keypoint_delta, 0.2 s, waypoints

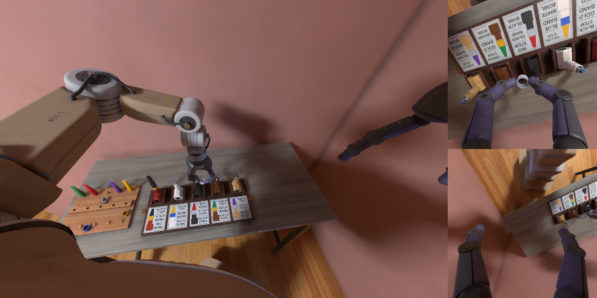R 295 204 161, 0 100 0, -94 0 34, 126, tips 0 -74 146, 0 74 147. L -88 522 338, 0 100 -1, -99 0 12, 18, tips 0 18 146, 0 -17 147. Base. Head 20 45. Camera 651, 0 71 70, 100 0 0

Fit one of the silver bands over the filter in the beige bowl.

R501500500499500500499500500i500500500 L551494514517501499487501503t500496498i500508498 B500500500
